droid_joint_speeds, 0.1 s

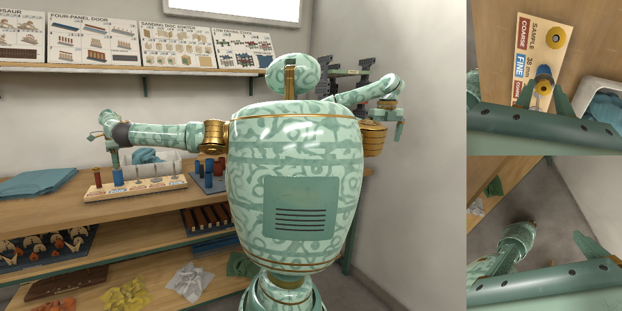R joints 110 -20 63 124 11 141 15, 319 -419 267, 0 0 -100, 0 -100 0, 110. L joints 68 92 -50 56 -133 118 38, 327 747 139, 0 0 -100, 91 41 0, 38. Torso joints 252. Base. Camera -638 124 445, 96 7 -26, 7 -100 -1

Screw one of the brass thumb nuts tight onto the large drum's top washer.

[-0.01, -0.01, 0.00, -0.01, 0.00, 0.01, 0.01, 0.00, 0.00, -0.15, 0.14, -0.16, -0.31, 0.21, 1.91, 0.65, 0.000, 0.000, 0.000, 0.00]
